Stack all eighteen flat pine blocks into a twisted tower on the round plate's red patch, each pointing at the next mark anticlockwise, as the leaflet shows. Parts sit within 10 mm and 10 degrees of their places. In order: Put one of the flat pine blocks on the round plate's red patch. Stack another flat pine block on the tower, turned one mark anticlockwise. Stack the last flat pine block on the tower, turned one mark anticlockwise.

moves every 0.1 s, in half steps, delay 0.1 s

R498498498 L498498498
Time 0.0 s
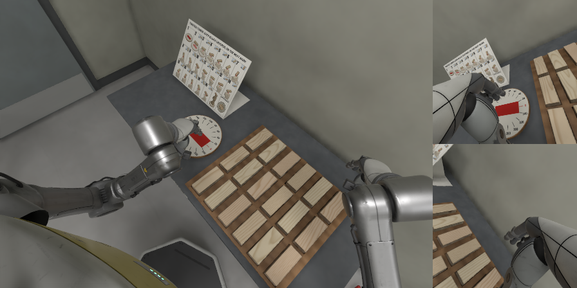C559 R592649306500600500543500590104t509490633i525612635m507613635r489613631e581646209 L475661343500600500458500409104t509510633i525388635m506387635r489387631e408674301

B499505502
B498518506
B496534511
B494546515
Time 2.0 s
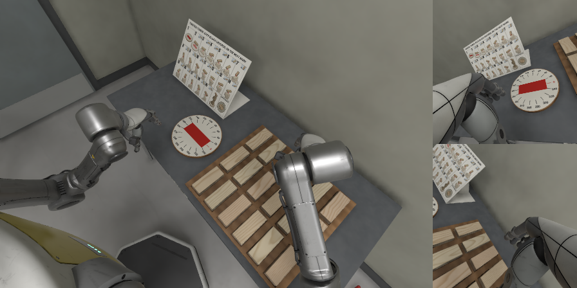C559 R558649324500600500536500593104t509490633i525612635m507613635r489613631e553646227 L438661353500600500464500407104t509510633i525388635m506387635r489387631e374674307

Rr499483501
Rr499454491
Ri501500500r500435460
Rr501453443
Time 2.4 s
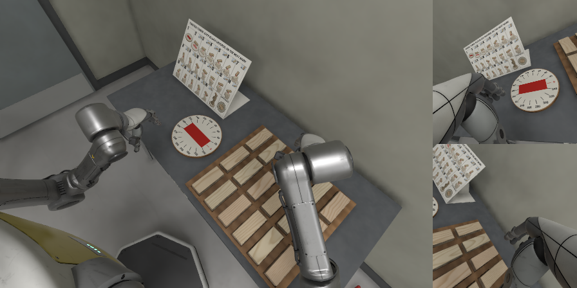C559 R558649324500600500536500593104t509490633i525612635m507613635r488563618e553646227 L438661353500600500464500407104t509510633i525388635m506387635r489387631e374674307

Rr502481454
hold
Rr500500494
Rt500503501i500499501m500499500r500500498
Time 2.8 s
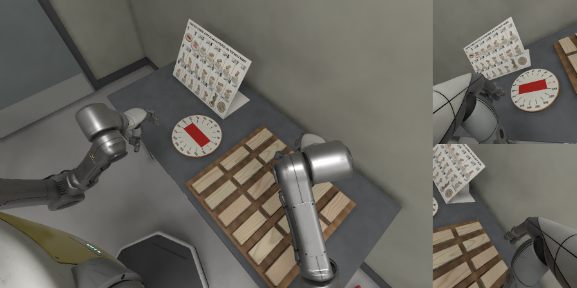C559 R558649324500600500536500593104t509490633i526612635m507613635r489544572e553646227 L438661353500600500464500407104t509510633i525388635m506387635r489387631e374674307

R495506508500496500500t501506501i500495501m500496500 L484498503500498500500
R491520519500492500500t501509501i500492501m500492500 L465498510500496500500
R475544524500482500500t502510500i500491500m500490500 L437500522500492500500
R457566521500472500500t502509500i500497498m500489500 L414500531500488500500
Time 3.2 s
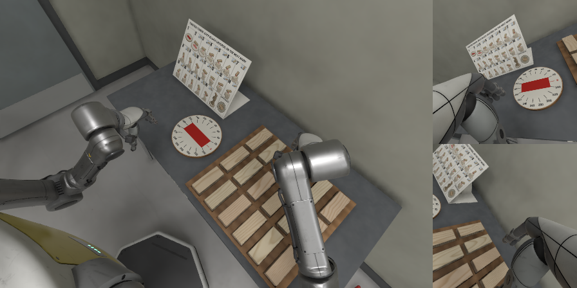C559 R556654327499600500530501595087t510500634i525602638m506605635r489544571e552648228 L432661355500600500467500406104t509510633i525388635m506387635r489387631e370674306

R443578514502466500500t501509500m500489500 L402500534500488500500
R436578508502464500500t501509500i500497499m500489500 L400498534500488500500
R430576506502464500500t500503500i500493500m500495500 L400498534500486500500e436496496
R428574504500464500500t500502500i500490500m500496500 L400500536502486500500
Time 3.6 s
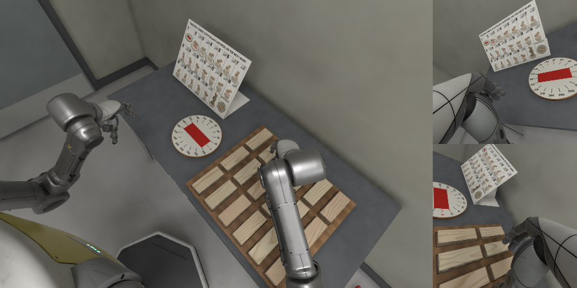C559 R543670330500600500505500600068t512510634i525597636m506592635r489544571e547653224 L411661363501600499476499403104t509510633i525388635m506387635r489387631e357674304

R422568505500464500500t500502500i500496500 L402500536502486502500
R418562503502464500500t500498500i500501500m501500500 L402500534500486502500
R416558501502464502500t500505500i500498500m500497500r500500499 L410500532500488500500
R414556501500466502500t500499500i500500499m500499500r500499500 L420498529502490500500
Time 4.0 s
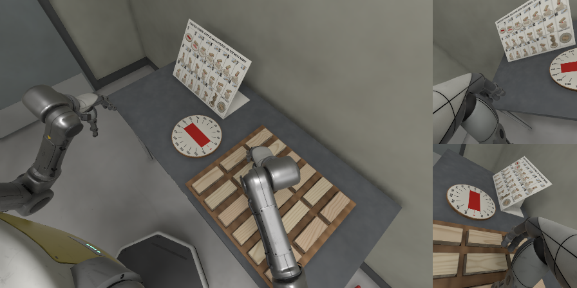C559 R527684331500600500479500598065t512510634i525592636m507590635r489544571e542657224 L392661371501600499485499401104t509510633i525388635m506387635r489387631e346673302

R412550501500466502500i500501500r500499500 L439498520502492502500
R410546502500464500500t500500499i500499500m500501500r500500501e477518517 L459498515500494502500
R408542500500464500500t500501500e477518521 L476500507
R406540502500464502500e480516527 L490500501500498500500
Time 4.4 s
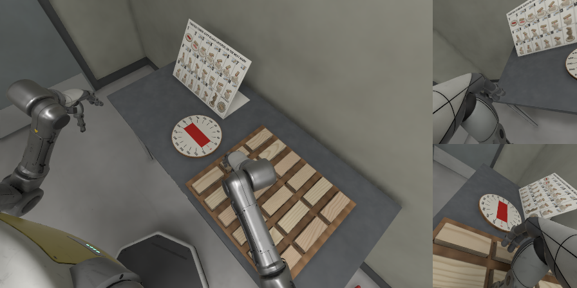C559 R508695332501600500455501589063t512511634i525591635m507590635r489543572e538660227 L382661375500600499489499401104t509510633i525388635m506387635r489387631e341671301

R412532501500468502500e482514529
R422526501500472502500
R440518500502480502500
R460510498502486500500
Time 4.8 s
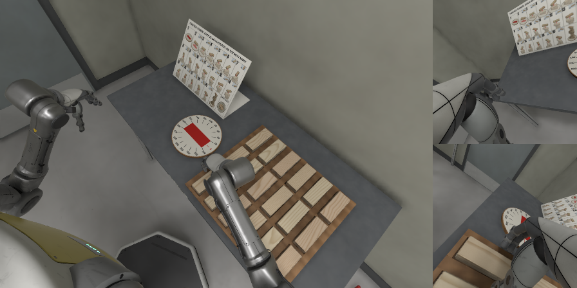C559 R492701333500600500438500578062t512511634i525590635m507590635r489543572e534663232 L382661375501600499489499401104t509510633i525388635m506387635r489387631e341671301

R478504497r500500499
hold
hold
hold
hold
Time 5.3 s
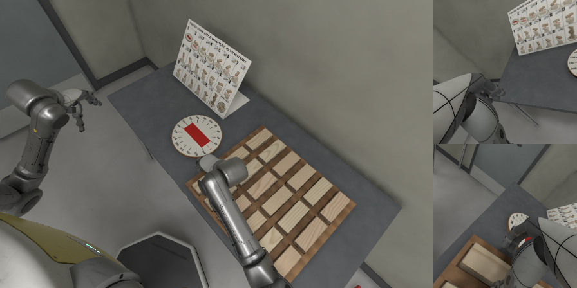C559 R489702333500600500435500576062t512511634i525590635m507590635r489543571e533664233 L382661375500600499489499401104t509510633i525388635m506387635r489387631e341671301

hold
hold
R500498498 L500496498
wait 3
R500512498
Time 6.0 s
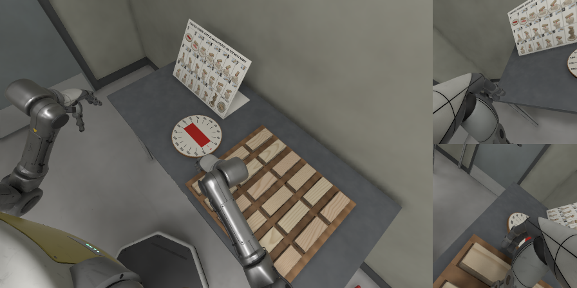C559 R489701333500600500435500576062t512511634i525590635m507590635r489543571e533664233 L382661375500600499489499401104t509510633i525388635m506387635r489387631e341671301

R500528498i500498500m500498500
R500536498t501504500i500495500m500495500
R500536498t501507500i500492500m500492500
R500528498t502510500i500495500m500495500
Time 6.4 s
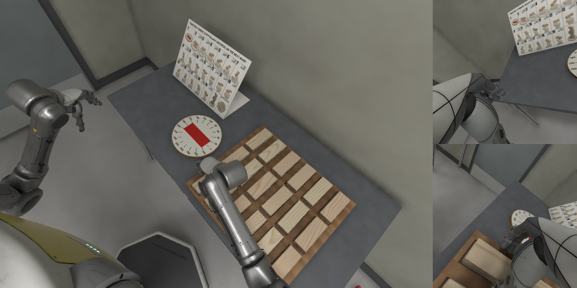C559 R489708333500600500435500576054t513515634i525585635m507585635r489543571e532665232 L382661375500600499489499401104t509510633i525388635m506387635r489387631e341671301

R500518498t501504500i500495500m500495500
Rt500499500i500495500m500496500
R500498498t500510498i500495499m500495498r500500499
R500478498t502524495i499491498m500491497r500500497
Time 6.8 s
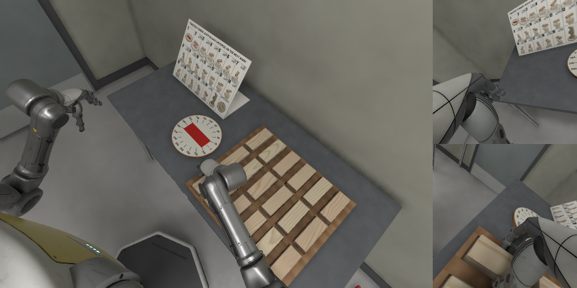C559 R489711333500600500435500576047t513517634i526580635m507581635r489543571e531665232 L382661375500600499489499401104t509510633i525388635m506387635r489387631e341671301

R500458500500502500500t503533491i499488497m500487496r500500497
R495446510500514500500t502529492r500500497
R489446523500526500500t502529493i499485497m499485496r500500497
R484456535500534500500t502526494m499485496r500500497
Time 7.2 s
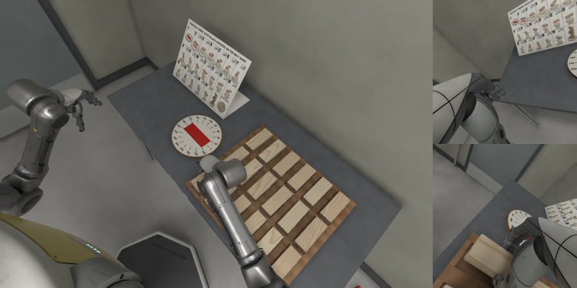C559 R489701335500600500443500582044t514521634i526581635m507581635r489543567e530666234 L382661374500600499489499401104t509510633i525388635m506387635r489387631e341671301

R481468541500538500500t502524495i498487498m499486497r500500497
R481478545500540500500t501522495i499489498m500489497r500501497e432532538
R481484547500540500500t501519496i499490498m500490497r500501497
R481490549500540498500t501517497i499492499m500491498
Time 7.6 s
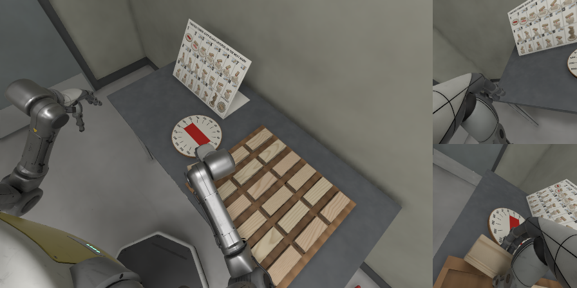C559 R485696344499600499468500595044t514520634i526581635m507581635r489544563e518672242 L382661375500600499489499401104t509510633i525388635m506387635r489387631e341671301

R483494549502540498500t501516497m499492498r500501498
R483498551502540498500t501516497
R483500551502540498500t501516497r500501499e453504549
R485502549500540498500t501517497m500491498r500502499e481492553
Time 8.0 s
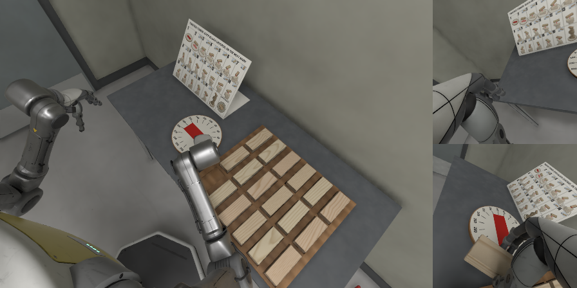C559 R482696355499600499496501600045t514520634i525581635m506581635r489545561e505674251 L382661375500600499489499401104t509510633i525388635m506387635r489387631e341671301

R487502551502540500500t501518497e500484558
R487504551502540500500t501518497e502480560
R487504549502540498500t501518497e502476564
R489506549500538498500t501517497e500474566 L500498496
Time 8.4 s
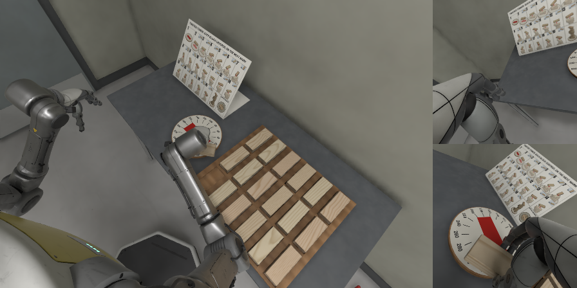C559 R479697366500600500526501597045t514520634i525581635m507581636r489547560e505670263 L382661375500600499489499401104t509510633i525388635m506387635r489387631e341671301

R489508549500538500500t501517497e498470568
R489508549502540500500t501517497e494468570
R491506549502540500500t501517497e478470565
R491508551502538500500t501517497e456478561
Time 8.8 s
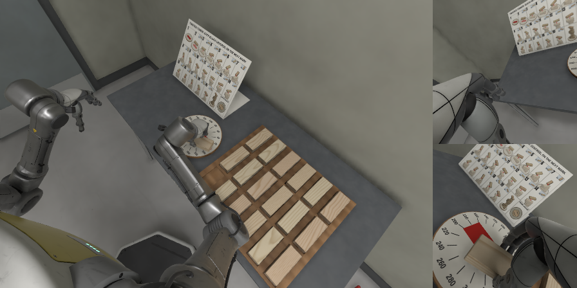C559 R477700377500600500552501585045t514520634i525581635m507581636r489547560e503664277 L382661374500600499489499401104t509510633i525388635m506387635r489387631e341671301

R491508549500538500500t501517497e443478556
R491510545500536500500t501517497
R494508540502530500500t501517497
R496508530502522500500t501517497
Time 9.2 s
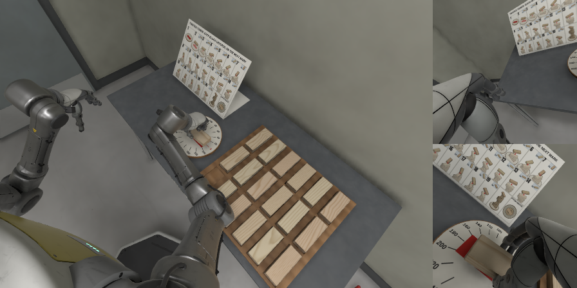C559 R475702387499600499572501569045t514520634i525581635m507581636r489547560e492660288 L382661375501600499489499401104t509510633i525388635m506387635r489387631e341671301

R497502520502514500500t501517497
R498500508t501517497
R498498500500502500500t501517497
Rt501517497
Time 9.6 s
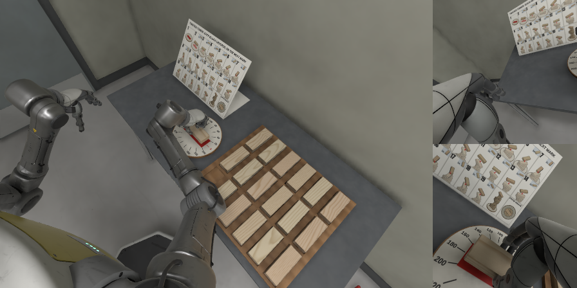C559 R475703390499600500577501564045t514520634i525581635m507581636r489547560e489658291 L382661374501600499489499401104t509510633i525388635m506387635r489387631e341671301

Rt501517497
R502500498t501517497
R502512500t501517497
R502524500t501517497
R502526500t501517497
